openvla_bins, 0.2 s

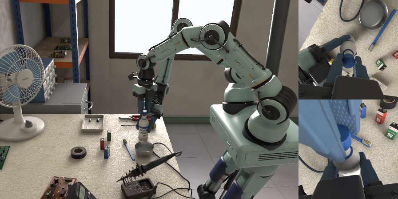R -26 127 1272, -37 81 -46, -91 -21 35, 43. L -22 49 1238, -5 92 40, -83 18 -53, 25. Camera 686, 5 -91 -40

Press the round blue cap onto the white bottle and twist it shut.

128 128 128 128 128 128 91 128 131 129 128 128 128 0
